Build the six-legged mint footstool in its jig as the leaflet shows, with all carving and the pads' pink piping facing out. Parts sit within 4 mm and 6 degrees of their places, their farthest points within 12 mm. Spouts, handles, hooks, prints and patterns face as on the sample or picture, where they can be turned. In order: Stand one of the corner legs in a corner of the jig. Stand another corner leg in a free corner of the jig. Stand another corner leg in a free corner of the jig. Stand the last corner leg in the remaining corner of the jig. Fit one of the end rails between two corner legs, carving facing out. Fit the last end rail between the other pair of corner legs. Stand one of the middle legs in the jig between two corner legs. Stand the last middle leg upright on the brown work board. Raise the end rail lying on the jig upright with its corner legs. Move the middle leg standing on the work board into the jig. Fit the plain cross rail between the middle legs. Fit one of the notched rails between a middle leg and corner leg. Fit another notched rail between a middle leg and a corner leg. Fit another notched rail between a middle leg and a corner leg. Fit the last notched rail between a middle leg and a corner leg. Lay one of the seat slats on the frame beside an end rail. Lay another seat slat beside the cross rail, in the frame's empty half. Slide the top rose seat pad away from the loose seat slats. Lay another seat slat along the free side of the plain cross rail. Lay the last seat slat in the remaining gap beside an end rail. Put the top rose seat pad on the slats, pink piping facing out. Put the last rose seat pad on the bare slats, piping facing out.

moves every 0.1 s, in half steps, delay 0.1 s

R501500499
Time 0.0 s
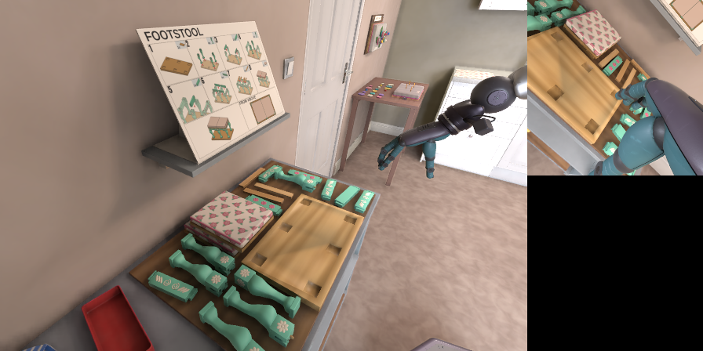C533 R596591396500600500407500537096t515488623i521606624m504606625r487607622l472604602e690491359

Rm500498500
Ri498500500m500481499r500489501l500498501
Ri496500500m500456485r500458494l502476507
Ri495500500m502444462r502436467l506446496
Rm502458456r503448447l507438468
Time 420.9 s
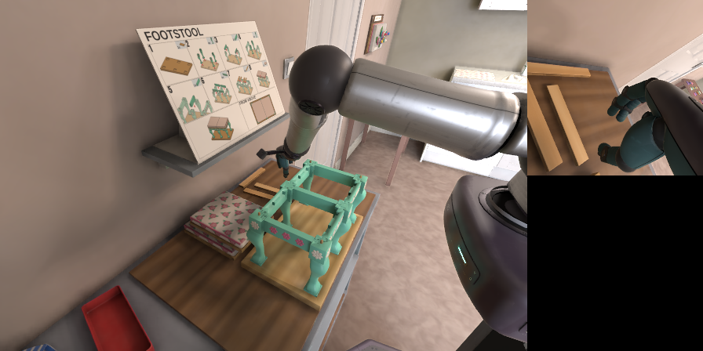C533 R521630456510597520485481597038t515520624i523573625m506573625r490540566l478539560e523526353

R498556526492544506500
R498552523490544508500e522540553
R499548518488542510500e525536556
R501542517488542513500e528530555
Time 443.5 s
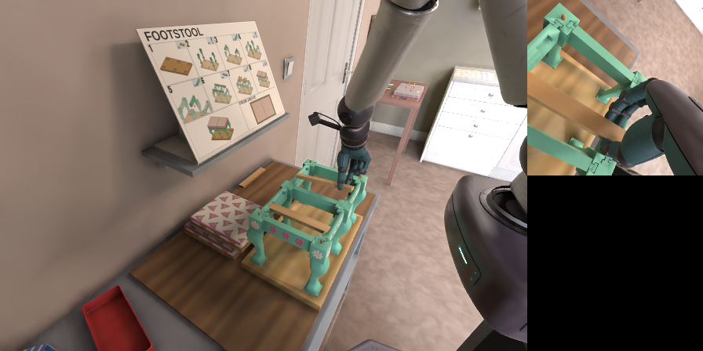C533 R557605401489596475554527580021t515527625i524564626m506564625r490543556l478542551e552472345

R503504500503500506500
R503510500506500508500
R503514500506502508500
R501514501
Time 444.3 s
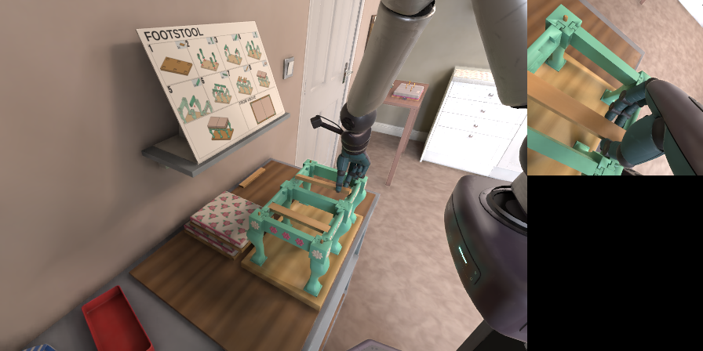C533 R557608402484596478553527580021t515527625i524564626m506564625r490543556l478542551e551473347

R503508497505500507500
R504508498505500507500
R506506503
R509504505t502510498i499494498
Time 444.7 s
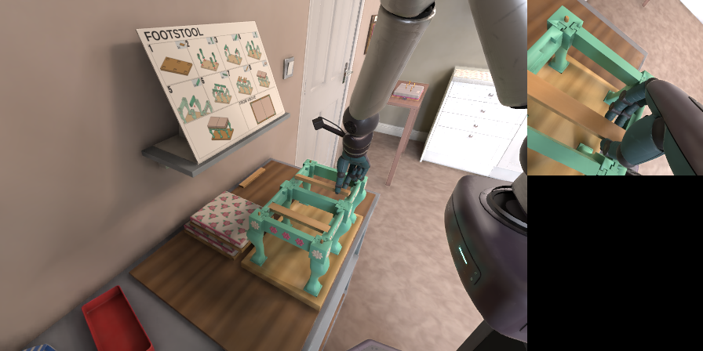C533 R557609402481596480552527581021t514527625i524564626m506564625r490543556l478542551e551474348

R507502504508500494500
R504502498516500488500
R498502493523500483500
R497502492526500483500
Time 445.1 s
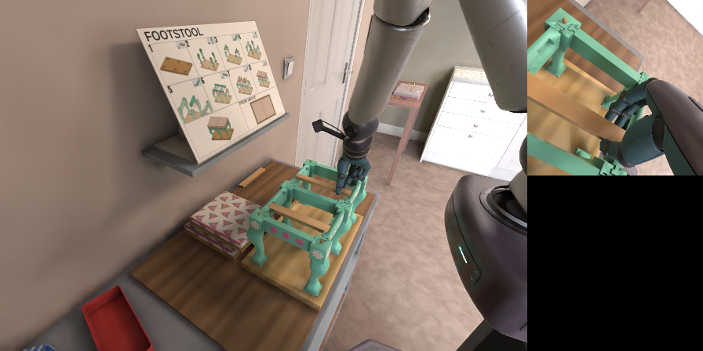C533 R557610403485598485553521582021t515526625i524563625m506563625r490543556l478542551e547476345

R498502493528500485500
R498502493526500483500
R500504494519500488500
R500506497
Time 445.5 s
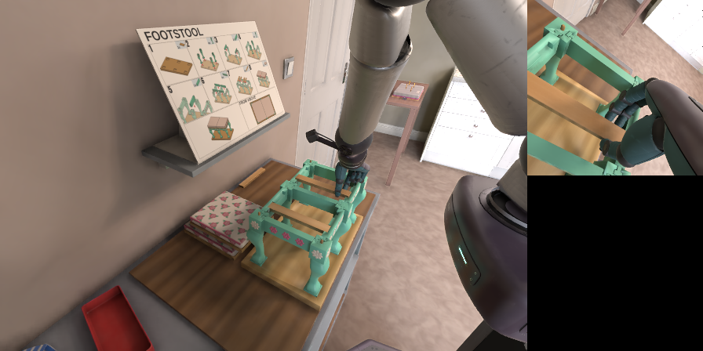C533 R557611402494600500554503584022t515527625i524563625m506563625r490543556l478542551e533487328

R501508499
R501508501t501511497m500498499
hold
hold
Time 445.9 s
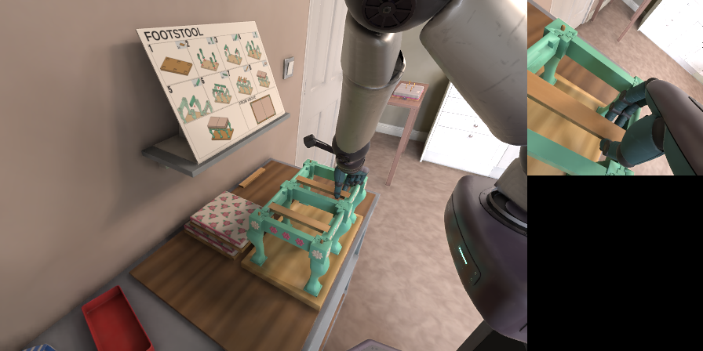C533 R557612402496600503554499584021t515527625i524563625m506564625r490543556l478542551e530492322

hold
R501500499t501507499i499495499
R500500497t500502500i500498500m500499500
Rt500499500i500501500m500501500
Rt500497500i500503500m500503500
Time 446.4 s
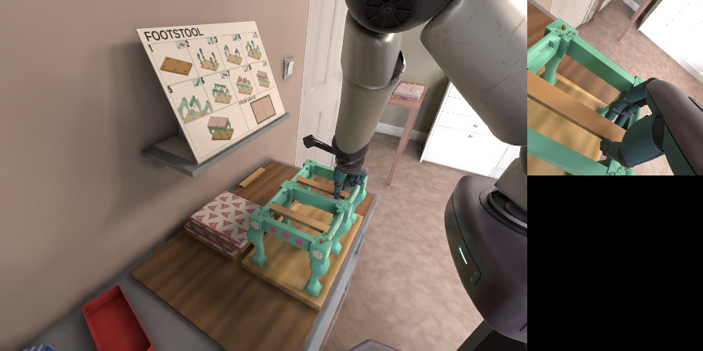C533 R556612402496600503554499584022t515527625i524564626m506564625r490543556l478542551e530492322

R501500499t500495500i500506500m500506500
Rt500493500i500509500m500508500r500499502l500499501
Rt500496500i500506500r500498506l501498505
Rm500503500r500498504l501497505
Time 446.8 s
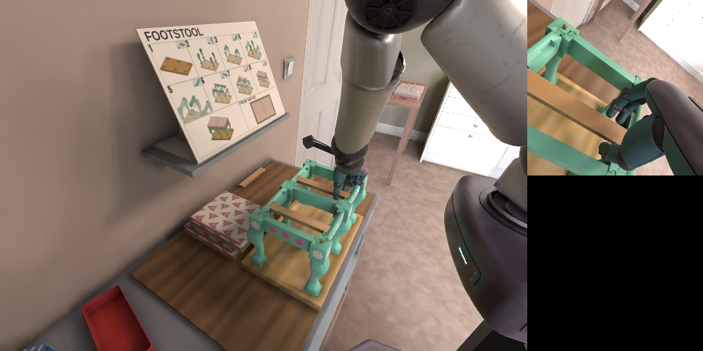C533 R556612401496600503554499584035t515521625i524572626m506571625r490543557l478542551e530493321

Rr500498507l501498505
Rt500501500l500500503
Rr500500505l500500503
Rr500500502
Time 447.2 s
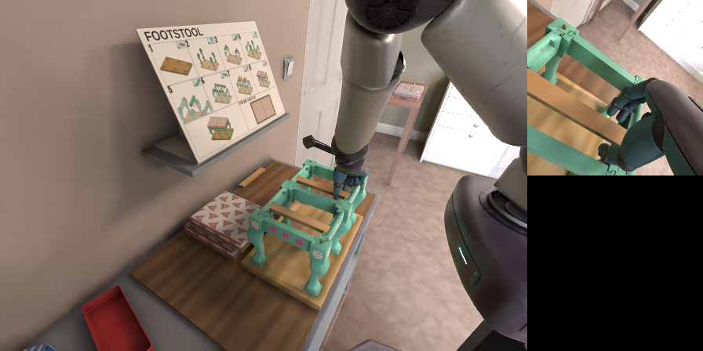C533 R556612401496600503554499584038t515520625i524573626m506573625r490540564l479539557e530493321

hold
Rl501500501
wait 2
R503482500
R503466500
R503456500
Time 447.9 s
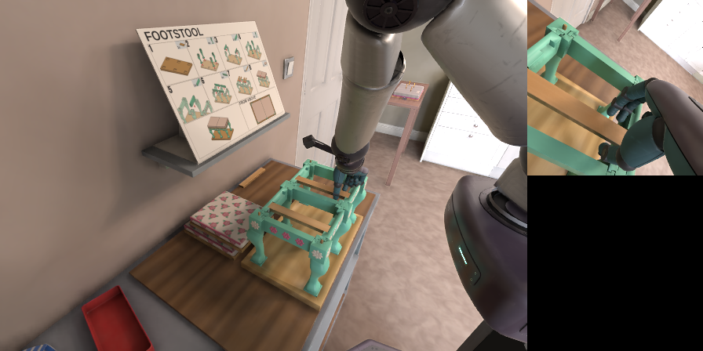C533 R556612401496600503554499584037t515521625i524573626m506573625r490540566l479539559e530492321

R503458500
R503470500
hold
hold
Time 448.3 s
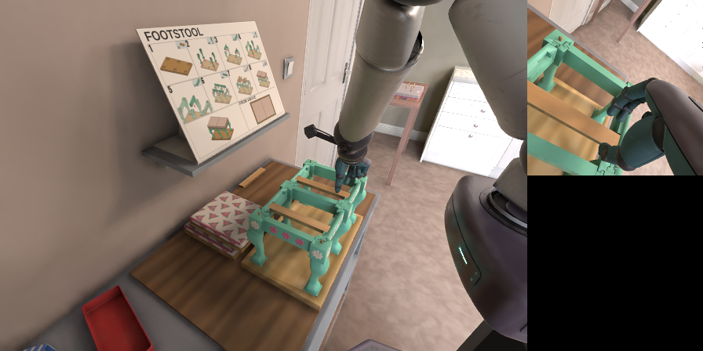C533 R556605401496600503554499584037t515521625i524573626m506573625r490540566l479539559e534486318

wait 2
Rt500499500i499501500m500499500
Rt500492501i498510501m499491496
Rt500480501i496521501m499478480
Rt501472500i494528499m500473461
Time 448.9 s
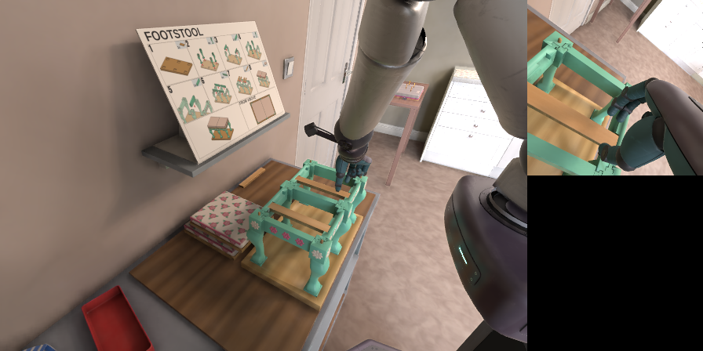C533 R556604401496600503554499584039t515520625i523575626m506571624r490540566l479539559e534486318

Rt500474497i494521497m501481456
Ri495512497
Rt500494498m501498490
Rm500500496
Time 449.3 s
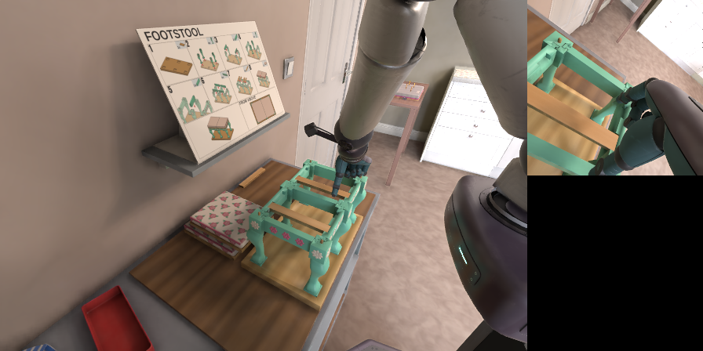C533 R556604401496600503554499584068t515490624i516601625m506544578r490540566l479539559e534486318

Ri500502499
hold
hold
hold
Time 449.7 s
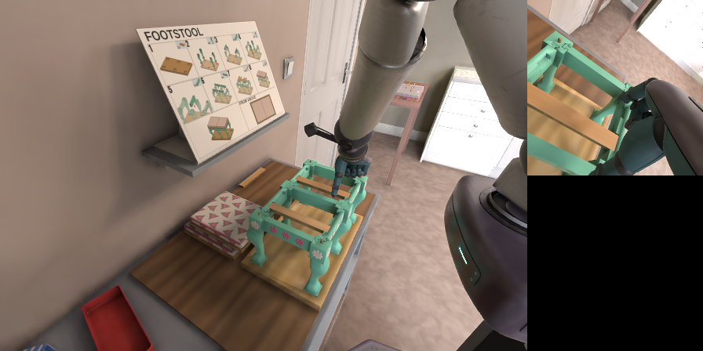C533 R556604401496600503554499584071t515488623i515604624m506544574r490540566l479539559e534486318

hold
R497482503499490501500t500506502i500499500
R490462505494480503500t500511502i500495501m500500499r500500499l500500499
R473442508493468505500t500505501i500499500m500500501r500500501l500500501
R455430513493462507500t500505501i500501500m500500499r500500499l500500499
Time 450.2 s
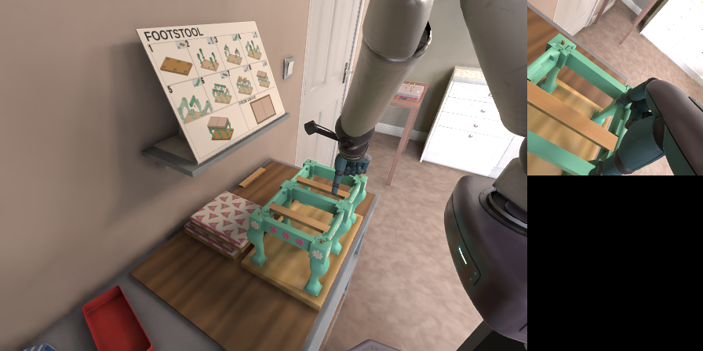C533 R555602401495600502550500587063t515493624i515597626m506544574r490540566l479539559e537483319

R429432519501460511500t500507501i500498500m500500497r500500497l500500498
R408442521508460515500t500501500i500505499m501500500r500501500l500500501
R392464523516464520500t500504500i499500500m500500499r500500499l500500499
R387486526522466523500t500494499i500505499m500500502r500500502l500500502
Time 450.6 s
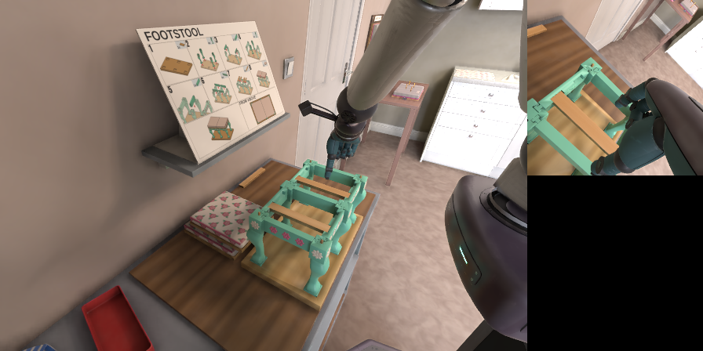C533 R547592403491600499532504595054t515500625i515594627m506544572r490540564l479539558e548471320

R388512530525470526500i500502499
R393530535524470527500i500502499
R398550540522468526500i500502499e422580529
R404562545520466526500i500505499e420594546
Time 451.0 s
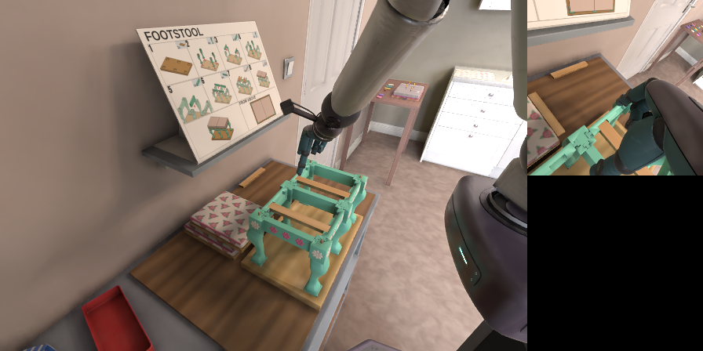C533 R524591409475597509511493599060t515495625i515596626m506544574r490540566l479539560e543477319

R413576548515462522500e426600566
R420582552512458516500
R433582553509456508500i500502499
R441580552506454500500
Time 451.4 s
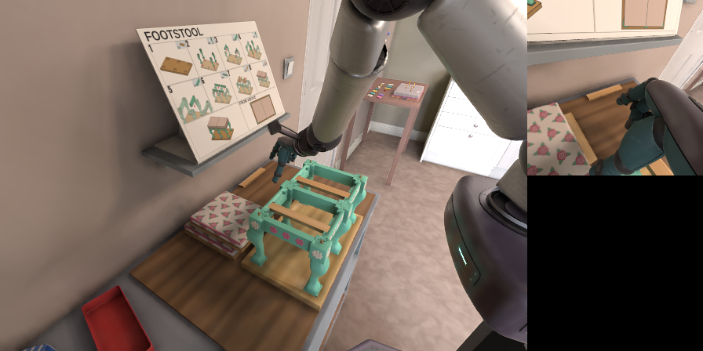C533 R507602416461592511490484598062t515495625i515600626m506544574r490540566l479539560e530492329

R453574549503454494500
R461570546502456489500i500504499
R468562541502456483500
R475558537503458479500i500504499e502548566
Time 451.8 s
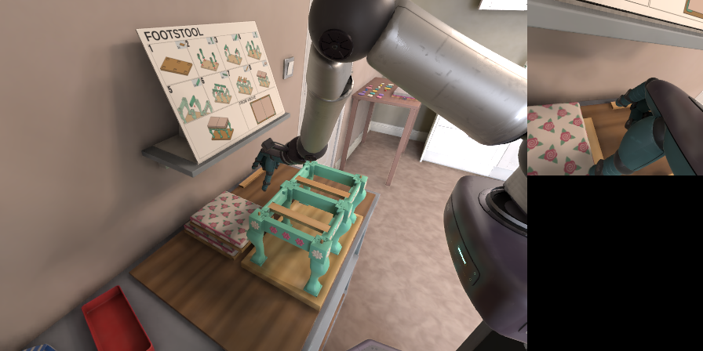C533 R498615424462592503464482592061t515495625i515597626m506544574r490540566l479539560e527504345

R479552532505460477500i499500500e504544558
R481548529505462474500i500498500e504544549
R483546525505462474500
R485544522506462473500
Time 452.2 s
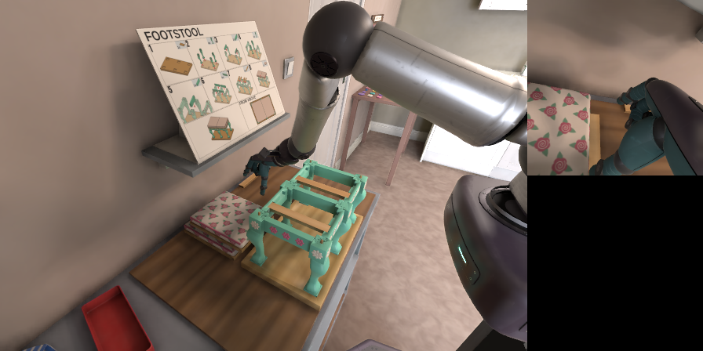C533 R493625430474597498441486580062t515494625i515599626m506544574r490540566l479539560e527511356

R488542519509464473500i500501500
R491542516509466473500
R493542510507472477500
R497536506506476481500
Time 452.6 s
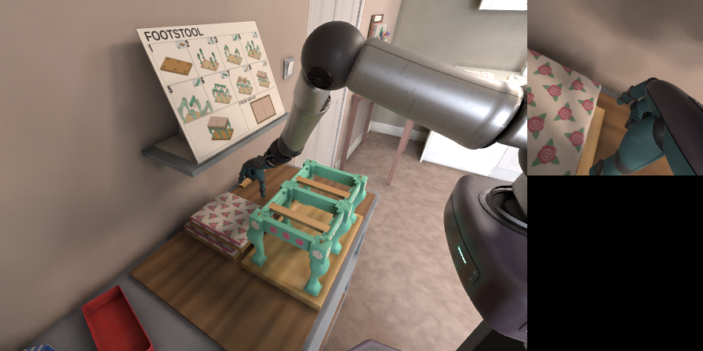C533 R491633433491600498424494564062t515494625i515600625m506544574r490540566l479539560e528517361

R500524503
R500510500503492494500
hold
R501500499
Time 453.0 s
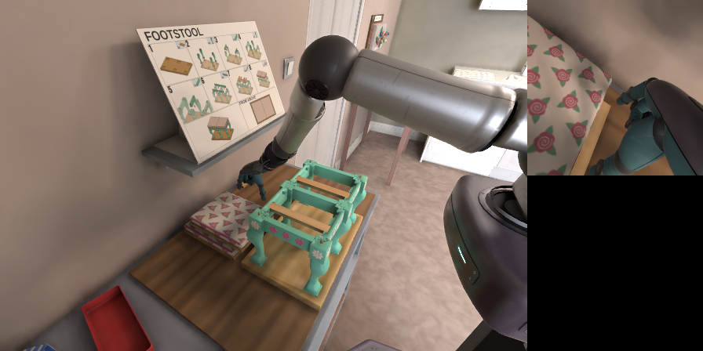C533 R491638434499600500417500556062t515494625i515599626m506544574r490540566l479539560e527522363

hold
hold
R501524499
R503548497
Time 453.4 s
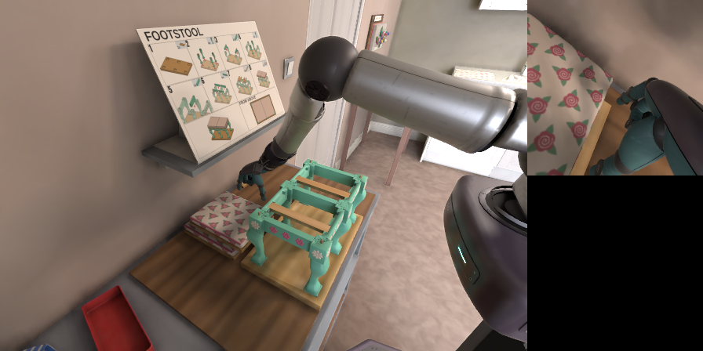C533 R491638434500600500417500555062t515494625i515599626m506544574r490540566l479539560e527522363

R500558494
R498550490
R489530482
R485514472e488512478
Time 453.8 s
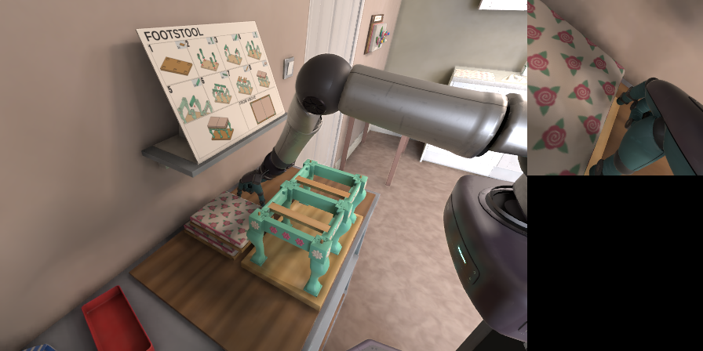C533 R491647433500600500417500555062t515494625i515599626m506544574r490540566l479539560e527528364

R474502457e483500465
R466500445e480498457
R460498437
R462498441
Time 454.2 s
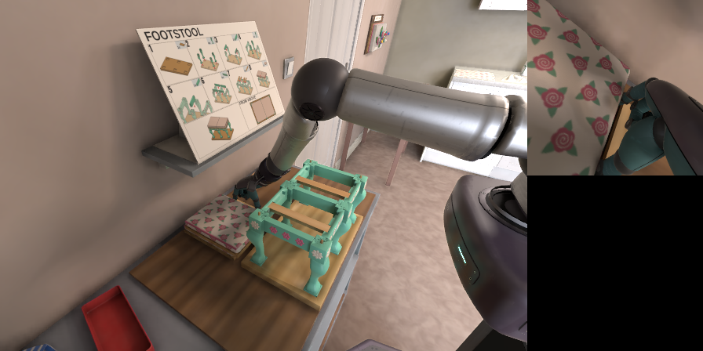C533 R486648426500600500417500555062t515494625i515599626m506544574r490540566l479539560e525529360

R474498457
hold
hold
hold
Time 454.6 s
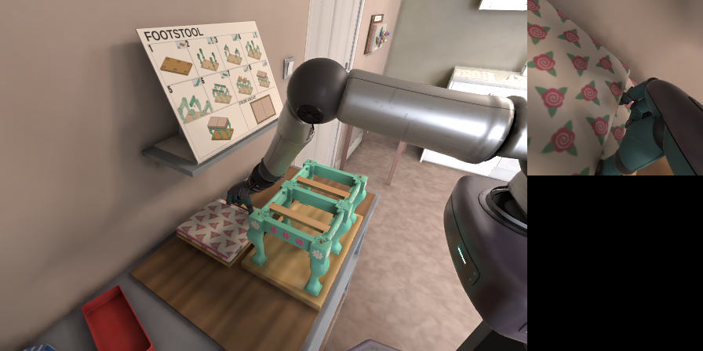C533 R482648420500600500417500555062t515494625i515599626m506544574r490540566l479539560e522528354

hold
R504484504i500499499
R508470510
R508450510i500501500
